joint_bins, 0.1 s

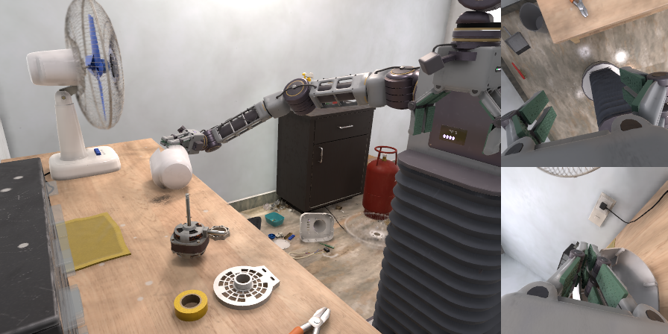R joints 73 69 -119 38 59 77 -51, 644 -719 127, 87 43 22, 30 -14 -94, 3. L joints 120 47 -90 114 -62 101 -111, 436 135 322, 0 0 -100, 0 -100 0, 112. Torso joints 336. Camera 1003 439 490, -48 -80 -36, -86 51 0

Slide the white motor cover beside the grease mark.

128 128 128 128 128 128 128 0 128 128 128 128 128 128 128 255 128
